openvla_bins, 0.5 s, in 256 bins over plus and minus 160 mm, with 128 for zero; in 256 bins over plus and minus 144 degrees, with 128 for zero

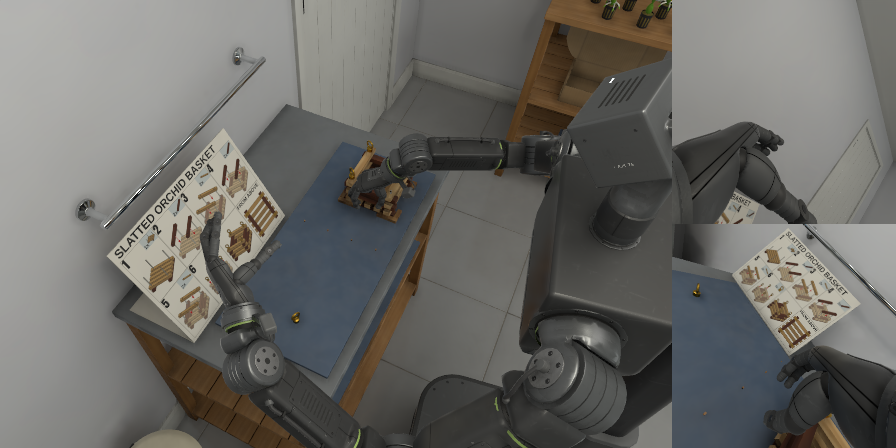R 79 -49 1365, 0 61 80, -99 -10 8, 36, tips 12 14 105, 20 64 106, 5 63 105, -9 34 55, -18 33 49. L -138 13 849, 37 -82 43, 90 43 5, 81, tips 13 10 103, 18 -89 104, 3 -89 105, -11 -90 102, -24 -88 86. Base. Camera 1195, 0 -60 -80

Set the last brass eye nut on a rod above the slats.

68 212 92 128 121 119 115 128 128 128 128 128 128 128 128 128 128 128 128 128 128 128 128 128 128 128 128 128 255 128 128 128 128 128 128 128 128 128 128 128 128 128 128 128 128 128 128
